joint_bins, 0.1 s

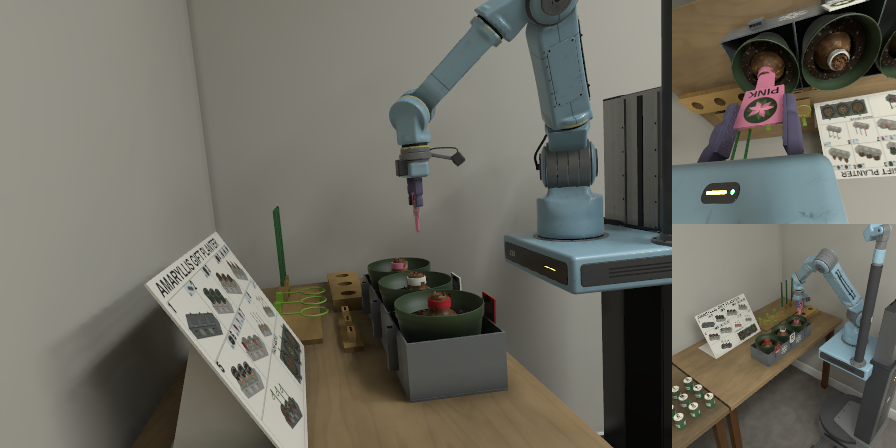R joints -60 32 -65 123 25 58 -46, 448 76 279, 1 1 -100, -1 100 1, 49. Torso joints 581. Base. Camera 684 1058 369, -5 -99 -12, -99 6 -9

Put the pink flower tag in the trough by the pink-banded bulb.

135 130 135 139 144 114 118 157 128 128 128 128
